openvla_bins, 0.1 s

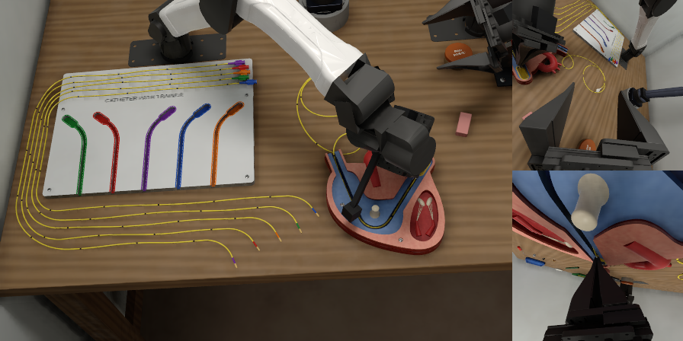R 263 4 1067, 65 13 75, -69 -33 65, 1. L 290 -204 1032, -84 29 45, -26 -96 13, 75. Camera 966, -11 -51 -85

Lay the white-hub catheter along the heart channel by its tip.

129 127 128 129 128 128 0 128 128 128 128 128 128 255
